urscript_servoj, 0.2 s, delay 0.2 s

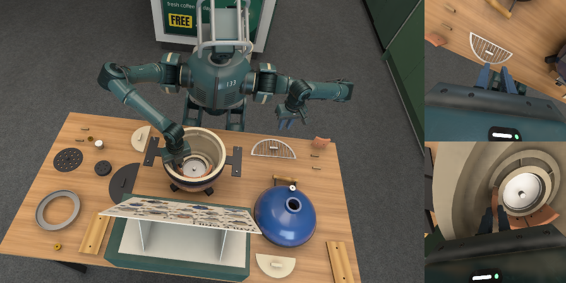R joints 128 31 -125 107 -65 67 33, 441 -124 891, 8 2 -100, -50 87 -2, 12. L joints 139 80 -99 133 -56 111 -106, 256 302 1001, 2 0 -100, 25 -97 0, 24. Torso joints 257. Base. Camera 963 19 1879, -56 -1 -83, -10 99 5
servoj([2.2296, 0.5325, -2.1736, 1.8760, -1.1412, 1.1669, 0.5820]) # right
rq_move(226) # right
servoj([2.4305, 1.3960, -1.7229, 2.3272, -0.9722, 1.9458, -1.8471]) # left
rq_move(198) # left
set_torso([0.257])
set_base([0.000, 0.000, 0.0000])

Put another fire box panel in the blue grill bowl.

servoj([2.2049, 0.4993, -2.1685, 1.8227, -1.1084, 1.2065, 0.5545]) # right
rq_move(254) # right
set_base([0.000, 0.000, -0.0003])
